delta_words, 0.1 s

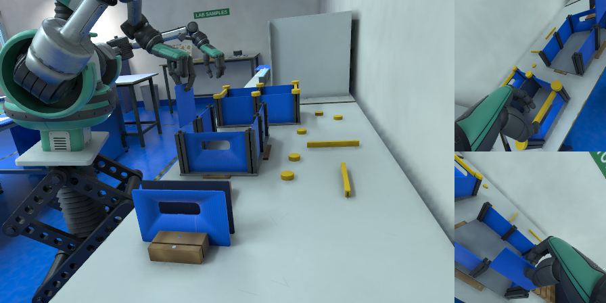R -140 143 948, 8 99 -12, 98 -11 -19, 0, tips 15 39 124, 24 53 125, 6 53 125, -10 43 56, -22 42 51. L -73 176 1431, 0 100 -1, -81 0 59, 26, tips 15 -26 124, 23 -67 126, 6 -67 125, -10 -40 66, -21 -39 59. Base. Camera 1184, -4 35 93, 100 10 0

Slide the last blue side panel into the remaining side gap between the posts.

R down 5t501508497i499497499m500497498r500500500l501499501 L right 0 open 1t500500500i500500500m500500500r500500500l500501500 B500500500
